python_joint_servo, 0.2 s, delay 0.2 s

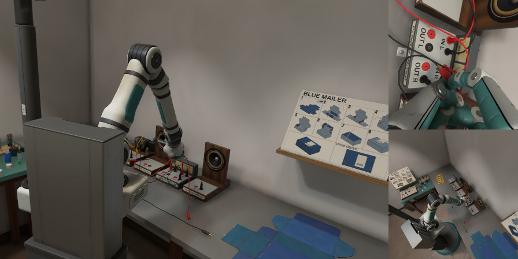R joints 10 25 127 121 20 -74, 629 -21 172, 65 19 -74, 52 -82 25, 24, tips 0 24 109, 3 -3 140, -16 -18 82, -9 7 144, -15 -6 146. Torso joints 704. Base. Camera -720 -542 787, 91 29 -30, 33 -94 9
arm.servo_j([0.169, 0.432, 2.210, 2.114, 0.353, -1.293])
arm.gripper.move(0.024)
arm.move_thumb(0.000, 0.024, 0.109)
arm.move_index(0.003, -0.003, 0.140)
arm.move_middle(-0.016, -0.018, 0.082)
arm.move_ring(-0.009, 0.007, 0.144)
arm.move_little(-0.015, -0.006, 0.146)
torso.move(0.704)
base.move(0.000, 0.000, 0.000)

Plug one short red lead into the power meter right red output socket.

arm.servo_j([0.144, 0.528, 2.165, 2.331, 0.322, -1.785])
arm.gripper.move(0.009)
arm.move_thumb(0.000, 0.028, 0.100)
arm.move_index(-0.008, 0.003, 0.131)
arm.move_middle(-0.012, -0.017, 0.093)
arm.move_ring(0.002, -0.001, 0.136)
arm.move_little(-0.014, -0.005, 0.146)
